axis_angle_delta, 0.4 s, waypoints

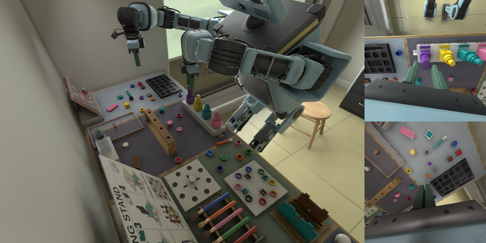R 549 -299 235, 0 1 -100, -34 -94 -1, 4. L 346 -135 140, 0 0 -100, 17 99 0, 34. Base. Camera 728 602 666, -30 -67 -68, -90 43 -3

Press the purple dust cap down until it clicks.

right position: 0.0 0.0 0.0; gripper: 0.7
left position: 0.0 0.0 0.6; rotation: 0.29 0.96 -0.05 0.4
